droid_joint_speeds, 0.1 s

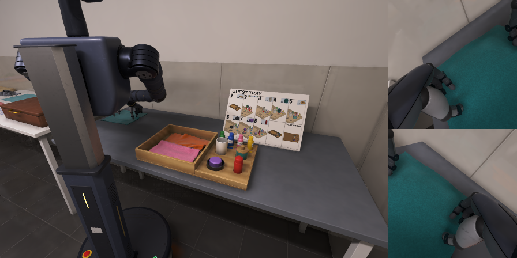R joints 53 -2 -79 59 15 -66 87, 615 80 18, 5 13 -99, 97 -22 2, 17, tips 15 24 125, 15 69 125, 6 43 74, -10 40 66, -21 39 59. L joints 54 34 -67 53 86 -38 -18, 673 251 17, -4 -13 -99, -91 42 -2, 19, tips 16 -22 125, 15 -69 126, 6 -44 74, -10 -41 66, -21 -39 60. Torso joints 761. Base. Camera -667 -462 534, 90 6 -43, 6 -100 -2

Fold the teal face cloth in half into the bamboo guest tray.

[0.10, 0.01, -0.17, -0.08, 0.15, 0.09, 0.08, 0.90, 0.002, -0.054, -0.010, 0.001, 0.046, -0.010, 0.000, 0.000, 0.000, 0.000, 0.000, 0.000, 0.000, 0.000, 0.000, 0.03, -0.09, 0.01, -0.14, 0.03, -0.02, -0.07, 0.93, -0.008, -0.013, 0.001, 0.000, 0.028, 0.001, 0.000, 0.000, 0.000, 0.000, 0.000, 0.000, 0.000, 0.000, 0.000, 0.001, 0.000, 0.000, 0.00]
